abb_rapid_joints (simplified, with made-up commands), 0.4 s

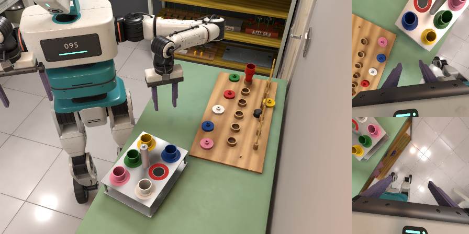R joints 131 41 -95 112 -53 98 -107, 341 -150 316, 0 0 -100, 0 -100 0, 128. L joints 93 75 -76 130 102 -102 59, 328 305 182, 0 0 -100, 5 -100 0, 60. Torso joints 397. Base. Camera 1232 155 1055, -68 14 -72, 21 98 -1
T_ROB_R: MoveAbsJ [130.7,40.8,-95.2,112.4,-53.2,98.0,-107.1], v10, fine, tool0;
T_ROB_R: g_MoveTo 128.0;
T_ROB_L: MoveAbsJ [93.2,75.4,-75.9,129.8,101.7,-102.4,58.8], v10, fine, tool0;
T_ROB_L: g_MoveTo 59.5;
Set_torso [396.6];
Set_base [0.0,0.0,0.0];

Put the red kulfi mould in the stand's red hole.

T_ROB_R: MoveAbsJ [130.7,40.7,-95.2,112.4,-53.2,98.0,-107.1], v10, fine, tool0;
T_ROB_L: MoveAbsJ [90.6,97.6,-74.3,132.2,100.6,-102.0,39.1], v300, fine, tool0;
